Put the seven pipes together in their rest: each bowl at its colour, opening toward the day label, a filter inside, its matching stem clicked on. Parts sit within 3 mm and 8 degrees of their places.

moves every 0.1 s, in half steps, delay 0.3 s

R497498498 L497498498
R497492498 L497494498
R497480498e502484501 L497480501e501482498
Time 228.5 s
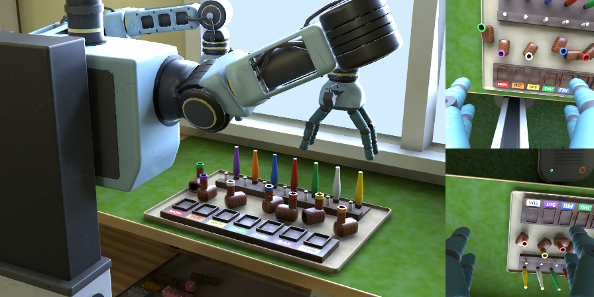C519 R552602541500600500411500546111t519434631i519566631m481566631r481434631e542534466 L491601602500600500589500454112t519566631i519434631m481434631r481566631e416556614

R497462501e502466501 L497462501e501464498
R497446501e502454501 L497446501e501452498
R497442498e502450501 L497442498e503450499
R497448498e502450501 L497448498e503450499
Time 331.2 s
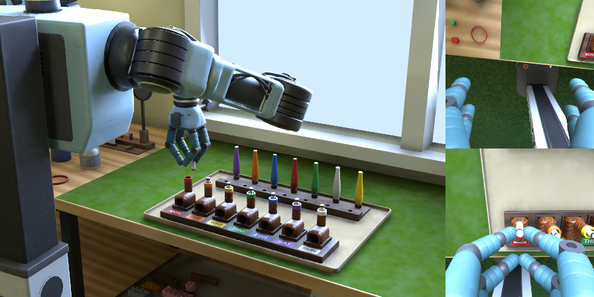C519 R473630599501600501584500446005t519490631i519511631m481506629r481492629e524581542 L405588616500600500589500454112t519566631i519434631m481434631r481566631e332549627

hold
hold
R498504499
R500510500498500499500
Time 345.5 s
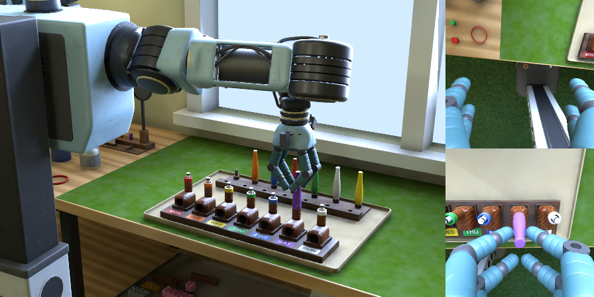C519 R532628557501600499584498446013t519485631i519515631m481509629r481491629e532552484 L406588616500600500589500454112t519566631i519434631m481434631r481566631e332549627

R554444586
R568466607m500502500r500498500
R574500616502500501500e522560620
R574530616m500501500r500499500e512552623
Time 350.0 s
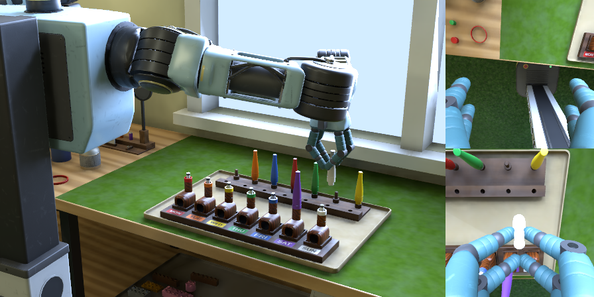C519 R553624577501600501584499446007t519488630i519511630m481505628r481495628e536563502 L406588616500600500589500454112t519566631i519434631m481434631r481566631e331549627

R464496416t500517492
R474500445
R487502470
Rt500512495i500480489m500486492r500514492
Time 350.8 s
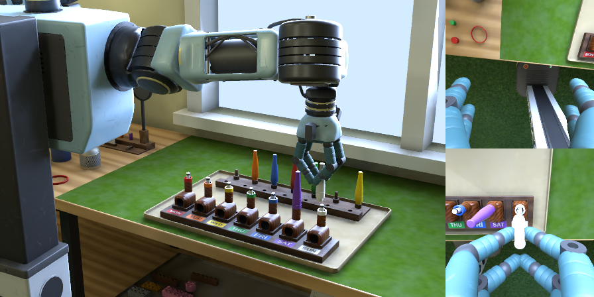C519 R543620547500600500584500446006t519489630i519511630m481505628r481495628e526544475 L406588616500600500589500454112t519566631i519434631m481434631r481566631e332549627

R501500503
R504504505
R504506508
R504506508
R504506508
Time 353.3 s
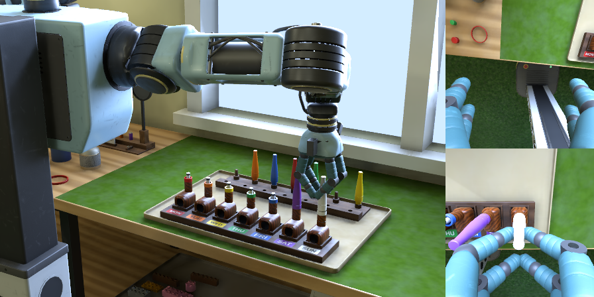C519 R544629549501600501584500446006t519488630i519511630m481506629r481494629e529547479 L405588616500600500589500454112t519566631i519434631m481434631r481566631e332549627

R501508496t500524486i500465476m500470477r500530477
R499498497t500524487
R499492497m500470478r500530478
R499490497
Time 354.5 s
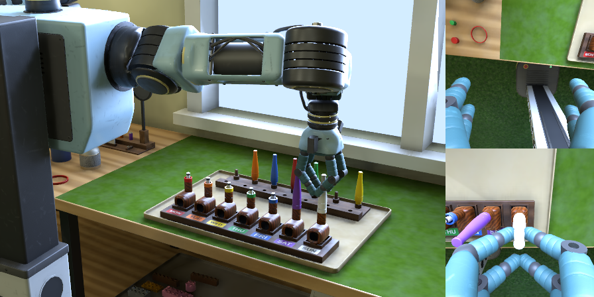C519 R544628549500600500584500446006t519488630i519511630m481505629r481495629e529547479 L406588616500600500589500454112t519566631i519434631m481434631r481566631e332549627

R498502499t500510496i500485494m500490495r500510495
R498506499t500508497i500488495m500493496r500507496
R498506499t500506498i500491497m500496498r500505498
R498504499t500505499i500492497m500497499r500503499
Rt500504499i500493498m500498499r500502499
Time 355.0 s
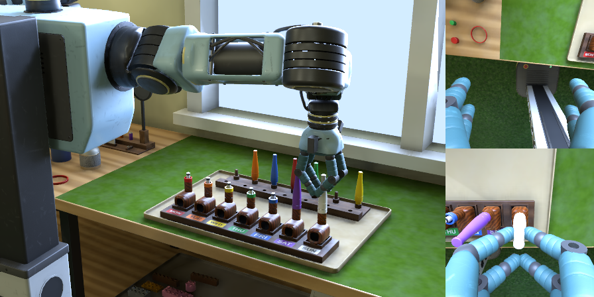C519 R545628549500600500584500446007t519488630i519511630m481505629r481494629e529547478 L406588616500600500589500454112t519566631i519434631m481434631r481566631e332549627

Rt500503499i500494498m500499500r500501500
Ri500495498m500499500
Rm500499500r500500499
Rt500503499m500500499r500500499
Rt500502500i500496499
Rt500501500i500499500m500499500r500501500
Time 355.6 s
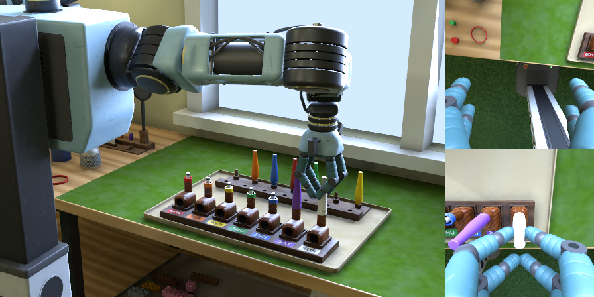C519 R545629549500600500584500446008t519488631i519512631m481507630r481493629e529547479 L406588616500600500589500454112t519566631i519434631m481434631r481566631e332549627

R498498499t500499500i500501500m500501501r500499501
R498496499t500497500i500503500m500503501r500497501
R498494499t500495500i500505500m500506501r500495501
R499482502t500484500i500516500m500518501r500482501
R503468507t500487500i500513500m500517501r500483501
R517446528t500491500m500514501r500486501
R534434554m500507500r500492500
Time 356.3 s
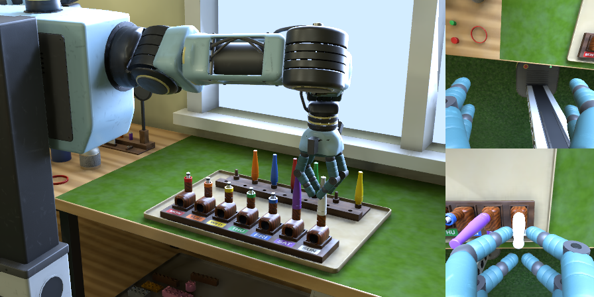C519 R545628549500600500584500446016t519483631i519516631m481511630r481489630e529547479 L406588616500600500589500454112t519566631i519434631m481434631r481566631e332549627

R554442586m500504500
R567466606
R573500618e537578622
R573530618
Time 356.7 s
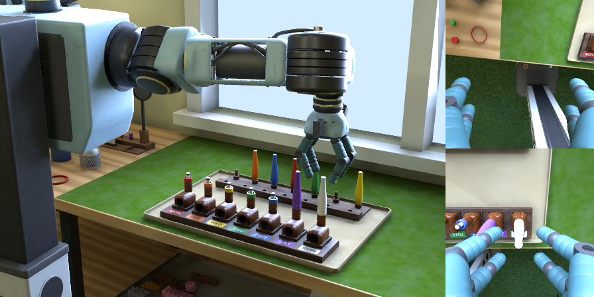C519 R549619555500600500584500446039t519472631i519528631m481526631r481473631e530549481 L406588616500600500589500454112t519566631i519434631m481434631r481566631e332549627

R569554613
R566568608
R559568596
R550560583
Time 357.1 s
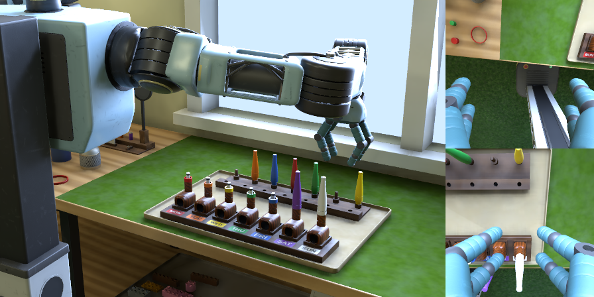C519 R562620575499600500584501446040t519472631i519528631m481528631r481472631e536562500 L406588617500600500589500454112t519566631i519434631m481434631r481566631e332549627

R539542561
R526528541
R513514520
hold
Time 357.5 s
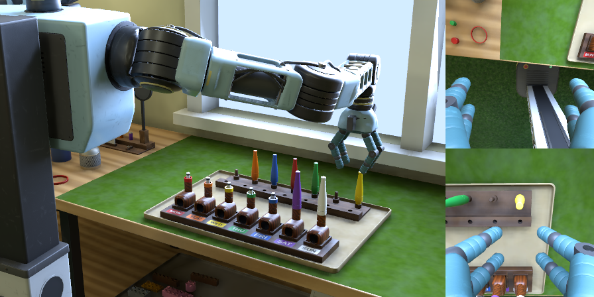C519 R572631592498600499584501446040t519472631i519528631m481528631r481472631e535570523 L406588617500600500589500454112t519566631i519434631m481434631r481566631e332549627

hold
hold
hold
R498524496t500512500i500488500m500488500r500512500
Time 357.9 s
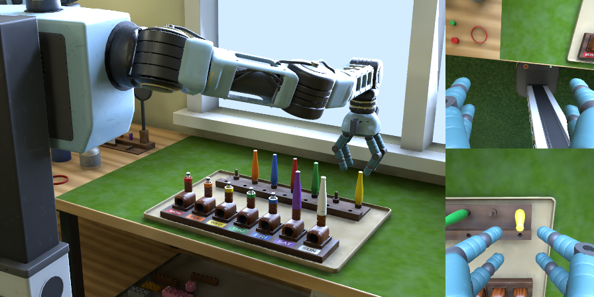C519 R574633596500600500584500446040t519472631i519528631m481528631r481472631e533571532 L406588616500600500589500454112t519566631i519434631m481434631r481566631e331549627

R496546495
R496556495t500513500i500488500m500487500r500512500
R497548498t500502499i500497499m500497499r500503499
R497532498t500505499i500493498m500493498r500507498
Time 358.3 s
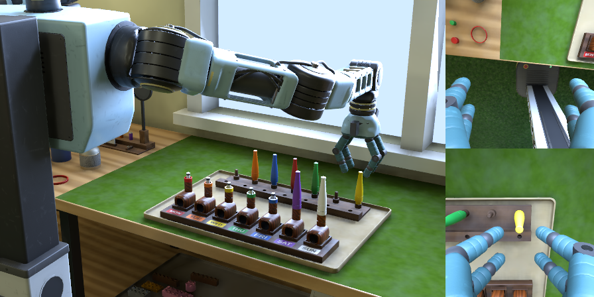C519 R575636596500600500584500446030t519477631i519524631m481524632r481476631e533571532 L406588616500600500589500454112t519566631i519434631m481434631r481566631e331549627

R498516499t500504500i500495500m500495500r500504500
Ri500496500m500496500
Rt500499501i500502501m500498501r500502501
Rt500502499i500498499m500498499r500501499
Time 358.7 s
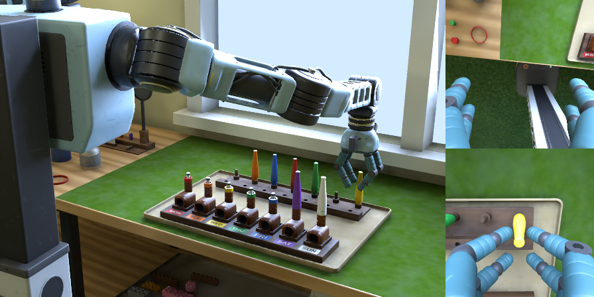C519 R574644595500600500584500446013t519485631i519515630m481515630r481485630e531575533 L406588616500600500589500454112t519566631i519434631m481434631r481566631e331549627

Rt500505497i500492497m500493497r500506497
Rt500508496i500488495m500490495r500510495
R497498498t500507497
Ri500489496r500506498
hold
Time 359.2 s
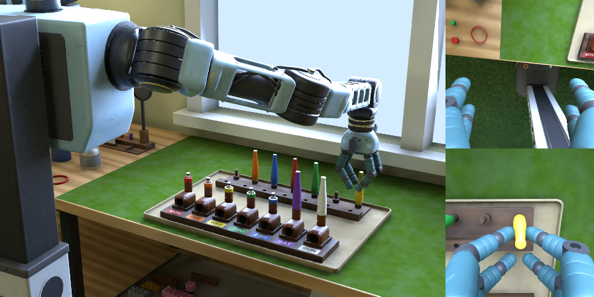C519 R575644595500600500584500446009t519488631i519514631m481510630r481489630e531575534 L406588616500600500589500454112t519566631i519434631m481434631r481566631e331549627

Rt500508497i500486494m500492497r500507497
R498490499t500514493i500477488m500484491r500516491
R498478499t500518492i500473485m500480488r500520488
R498466499t500518491m500480487r500520488
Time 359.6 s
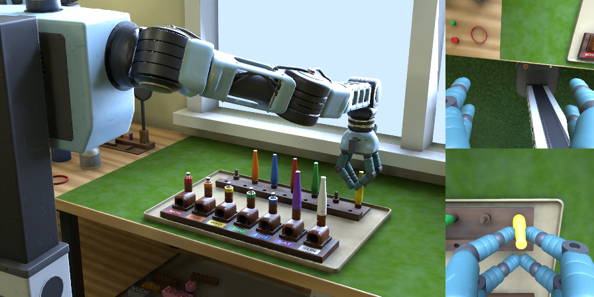C519 R574644595500600500584500446008t519489630i519513630m481506628r481493628e531575533 L406588616500600500589500454112t519566631i519434631m481434631r481566631e331549627

R497458498i500473485m500480488
R493452496t500517492
R487452491i500473484
R464454479
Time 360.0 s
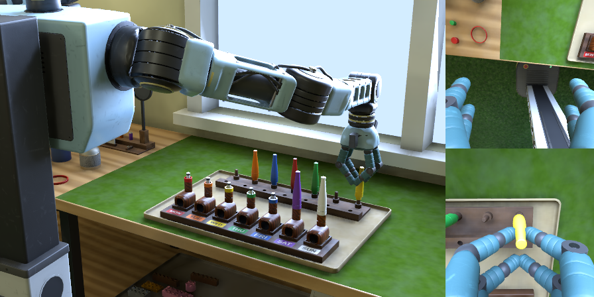C519 R574640596500600500584500446006t519489630i519512630m481505628r481494628e532574533 L406588616500600500589500454112t519566631i519434631m481434631r481566631e331549627

R438456467
R405454459
R379450459
R363448465
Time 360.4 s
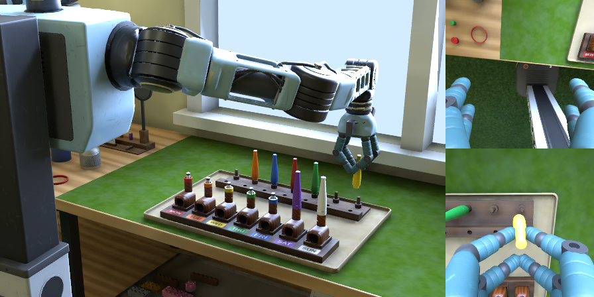C519 R571632594501600500584500446006t519489630i519512630m481504628r481494628e534571528 L406588617500600500589500454112t519566631i519434631m481434631r481566631e331549627

R355450474
R351452486
R350456495
R349460496
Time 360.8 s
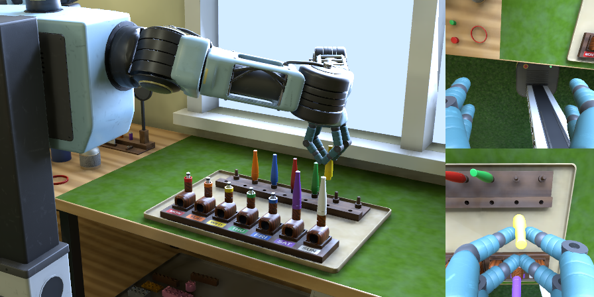C519 R551624587502600501584499446006t519489630i519512630m481504628r481494628e536568513 L406588616500600500589500454112t519566631i519434631m481434631r481566631e331549627

R349466496
R347476488
R351488479
R369508466
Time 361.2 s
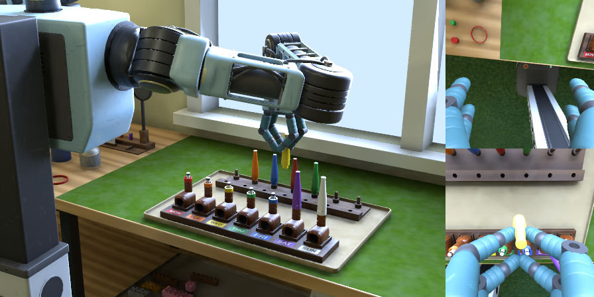C519 R525616586501600500584499446006t519489630i519512630m481504628r481494628e536567510 L406588616500600500589500454112t519566631i519434631m481434631r481566631e332549627

R393524458
R430532464
R460530476
R483522489
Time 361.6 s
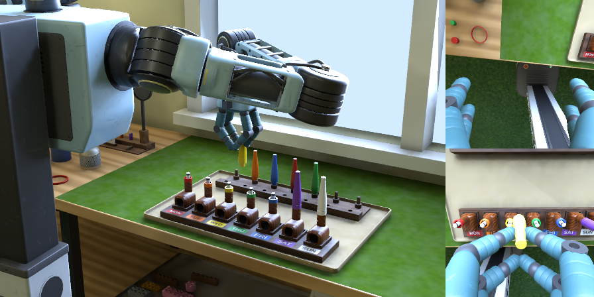C519 R503615583501600500584499446006t519489630i519512630m481504628r481494628e536570515 L406588617500600500589500454112t519566631i519434631m481434631r481566631e332549627

R493510496
hold
hold
R499500497
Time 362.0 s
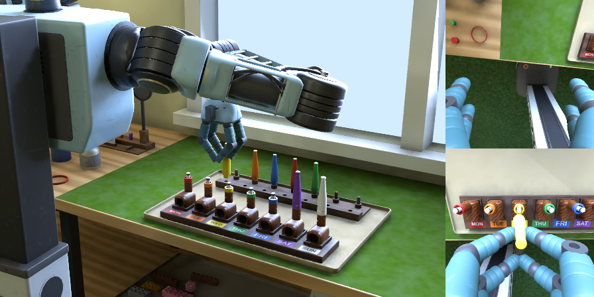C519 R494620578501600500584499446006t519489630i519512630m481504628r481494628e535572515 L406588616500600500589500454112t519566631i519434631m481434631r481566631e332549627

R502502501
R503504507498500499500
R503506509
R505506511498500496500
R503506509
R503508507499500497500
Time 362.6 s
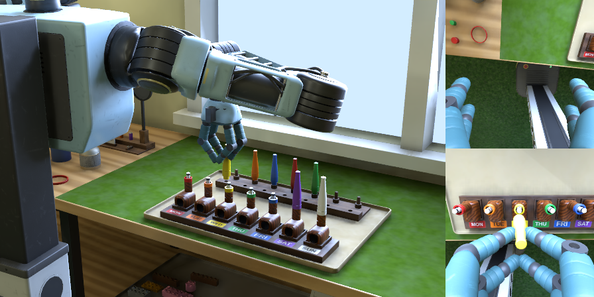C519 R494621579500600500584500446006t519489630i519512630m481504628r481494628e535573515 L406588616500600500589500454112t519566631i519434631m481434631r481566631e332549627

R501510503
R500512500
R498512499
R499514497
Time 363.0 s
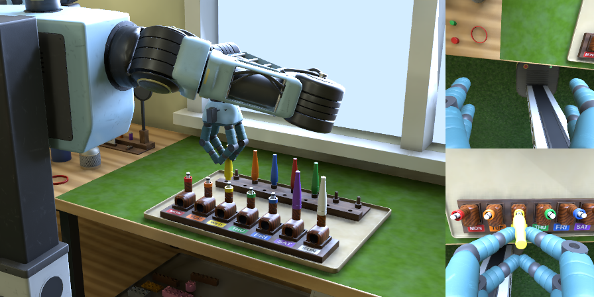C519 R495622581502600498584497446006t519489630i519512630m481504628r481494628e535574517 L406588617500600500589500454112t519566631i519434631m481434631r481566631e332549627

R498514496
R499514497
R499512497t500516492i500472483
R498512499
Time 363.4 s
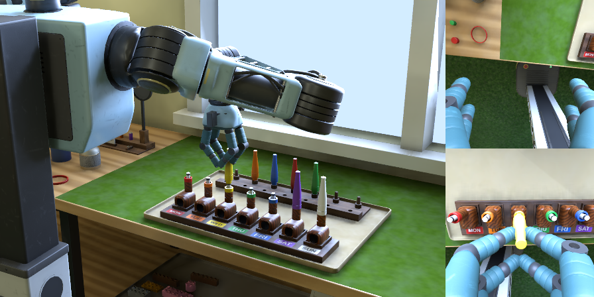C519 R495624581502600498584497446006t519489630i519512630m481504628r481494628e534575517 L406588616500600500589500454112t519566631i519434631m481434631r481566631e332549627

hold
hold
hold
R499500497
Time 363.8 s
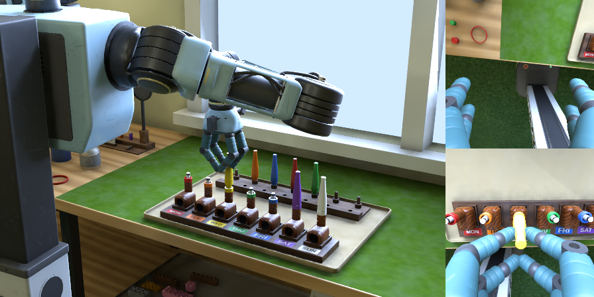C519 R495627581502600498584497446006t519489630i519512630m481504628r481494628e534575517 L406588616500600500589500454112t519566631i519434631m481434631r481566631e332549627

R499510497t500521489i500466477m500474482r500526482
R499518497t500522488i500465475m500473480r500527481
R499522497t500523488i500464475m500472480r500528481
R499522497r500528480
hold
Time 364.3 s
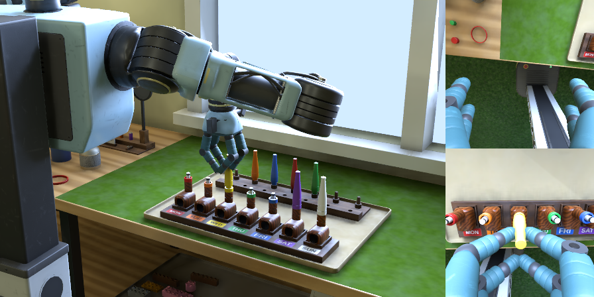C519 R495628581502600498584497446006t519489630i519512630m481504628r481494628e534576517 L406588616500600500589500454112t519566631i519434631m481434631r481566631e332549627

R501520498497500501500t500524486i500465476
hold
R501514498
R501506498
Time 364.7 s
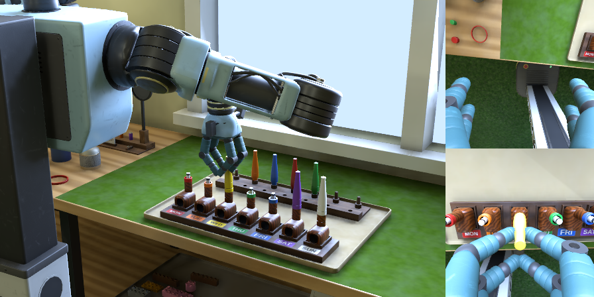C519 R495629581503600500584497446005t519490630i519511629m481504628r481494628e534576516 L405588616500600500589500454112t519566631i519434631m481434631r481566631e332549627

R501498498
R501492498
R499488497
hold
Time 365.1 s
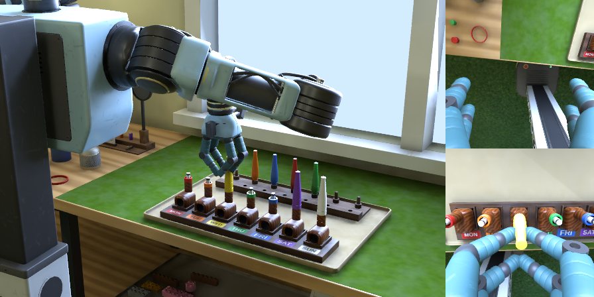C519 R495629581504600500584497446005t519490629i519512630m481504628r481494628e534576517 L405588616500600500589500454112t519566631i519434631m481434631r481566631e332549627

R498490496
hold
hold
hold
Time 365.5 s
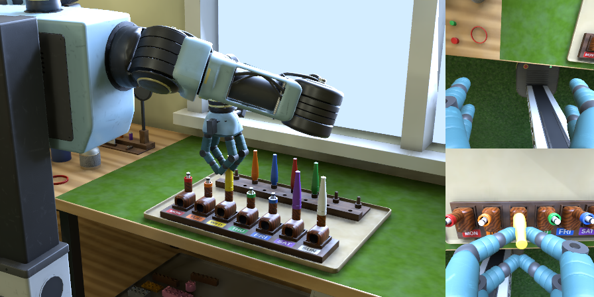C519 R495628581503600498584497446005t519490629i519512630m481504628r481494628e534576517 L406588617500600500589500454112t519566631i519434631m481434631r481566631e332549627

R500504500t500521489i500467479m500475483r500525483
R498508499t500516492i500474486m500482489r500518489
R498508499t500512495i500479490m500487493r500513493
R498506499t500510496i500483492m500490495r500510495
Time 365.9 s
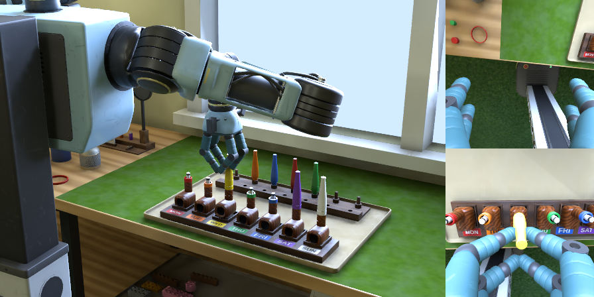C519 R495627581503600498584497446005t519490629i519512630m481504628r481494628e534576517 L406588616500600500589500454112t519566631i519434631m481434631r481566631e332549627

Rt500508497i500485494m500493497r500507497
R499500497t500507498i500487496m500495498r500505498
Rt500506498i500489496m500496498r500504498
Ri500490496m500497498r500503499
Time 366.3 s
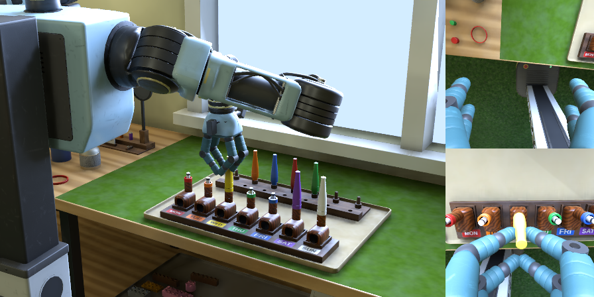C519 R495629581502600498584497446006t519489630i519512630m481505628r481494628e534576517 L406588616500600500589500454112t519566631i519434631m481434631r481566631e332549627

Rt500506498i500491497m500497499r500503499
Rt500504498i500493497m500498499r500502499
Rt500501500i500498500m500499500r500501500
R498498499t500499500i500501500m500501500r500499500
Rt500497500i500503500m500503500r500497500
R500496500t500495500i500505500m500505500r500495500
R500484500t500484500i500516499m500518501r500484501
R504466505t500486501i500513500m500518502r500483502
R518446527m500515502r500486502
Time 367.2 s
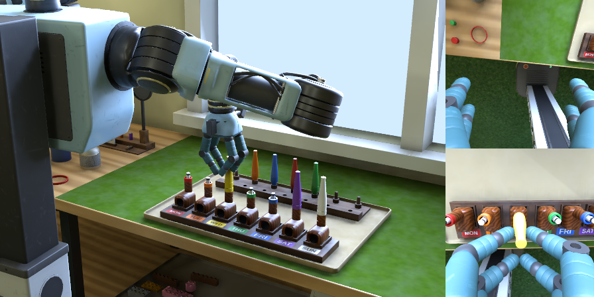C519 R495629581503600498584497446012t519486630i519515631m481508629r481491629e534576517 L406588616500600500589500454112t519566631i519434631m481434631r481566631e332549627

R535436552t500497500i500503500m500508501r500492501
R555444584m500504501
R569464606502500501500
R576498614m500502500r500498500
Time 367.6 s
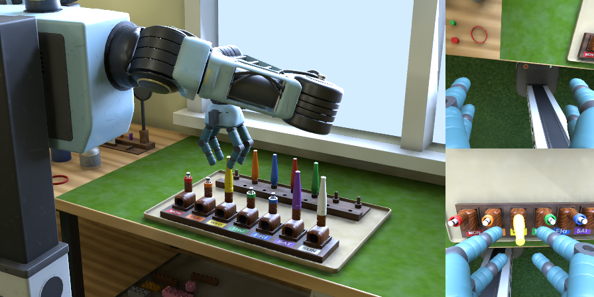C519 R497622584502600498584497446039t519472631i519527631m481525631r481475631e534575518 L406588616500600500589500454112t519566631i519434631m481434631r481566631e332549627

R577528615503500502500
R574554609
R571568604504500501500
R564568592
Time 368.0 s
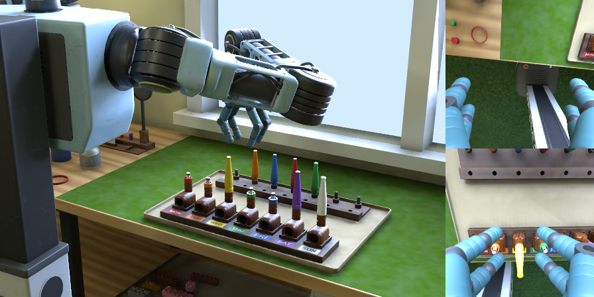C519 R507617599501600498584498446039t519472631i519528631m481527631r481473631e533573529 L406588617500600500589500454112t519566631i519434631m481434631r481566631e332549627

R555560580
R541542558504500498500
R527528539
R516514520
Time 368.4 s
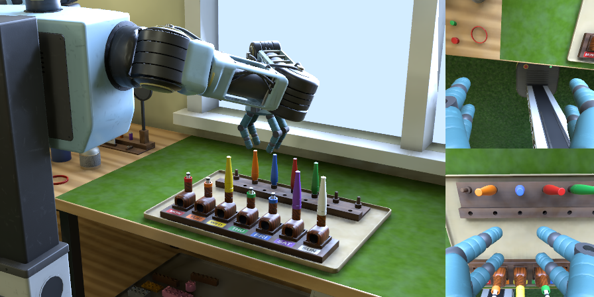C519 R521628620499600498584500446039t519472631i519528631m481528631r481472631e527575543 L406588617500600500589500454112t519566631i519434631m481434631r481566631e332549627

hold
hold
hold
hold
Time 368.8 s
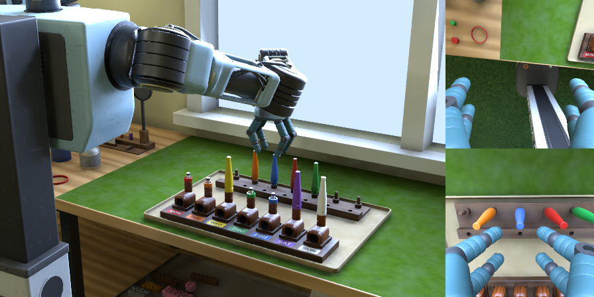C519 R526633627499600499584500446039t519472631i519528631m481528631r481472631e522576550 L405588617500600500589500454112t519566631i519434631m481434631r481566631e331549627

hold
R498524496t500506500i500495500m500494500r500505500
R498546496t500512500i500489500m500488500r500512500
R498556496i500489500m500488500
R497550498t500512500i500489500m500488500r500512500
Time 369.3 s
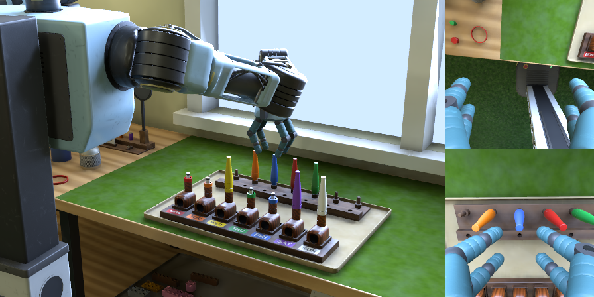C519 R526633627500600500584500446039t519472631i519528631m481528631r481472631e522576550 L405588617500600500589500454112t519566631i519434631m481434631r481566631e331549627

R499534497t500505500i500496500m500495500r500505500
Rt500505500i500496500m500495500r500504500
Rt500501500i500499500m500499500r500501500
Rt500504499i500494498m500494498r500506498
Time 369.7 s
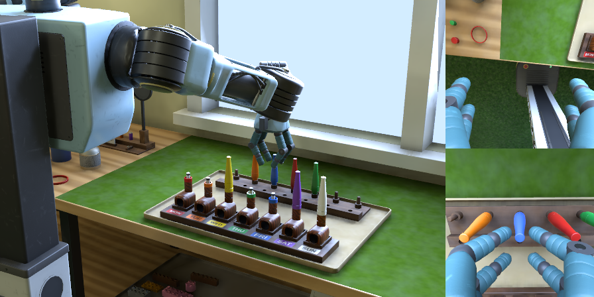C519 R526641627500600499584500446019t519483631i519519631m481518631r481482631e520579551 L406588617500600500589500454112t519566631i519434631m481434631r481566631e331549627

R499500497t500506497i500490496m500490496r500510496
Rt500507496i500488495m500489495r500511495
Rt500508497i500488496m500491496r500509497
Rr500505498
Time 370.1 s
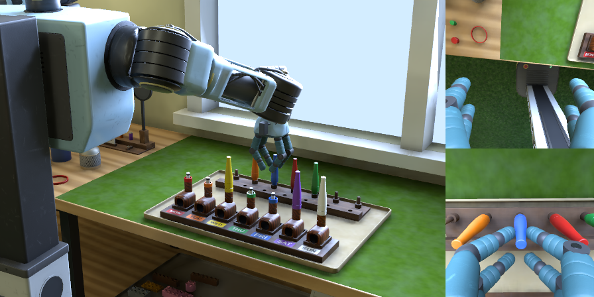C519 R526644627500600500584500446010t519488631i519515631m481513631r481487631e520579551 L405588616500600500589500454112t519566631i519434631m481434631r481566631e331549627

Rt500507498
R499498497t500509496i500486494m500492496r500508496
R499490497t500515493i500477488m500483491r500516491
R498480499t500518491i500472485m500479488r500521488
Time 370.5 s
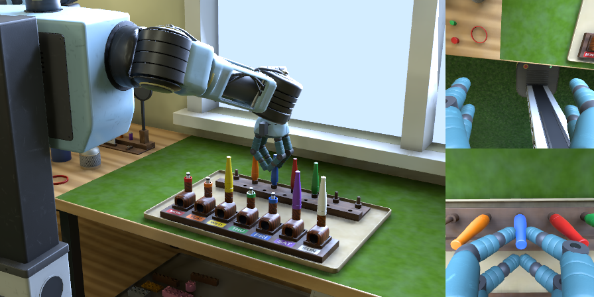C519 R526644627500600500584500446007t519489630i519513631m481506628r481493628e520579551 L405588617500600500589500454112t519566631i519434631m481434631r481566631e331549627

R498466499t500518491i500472484m500479487
R498456496
R497442491r500520488
R494430477
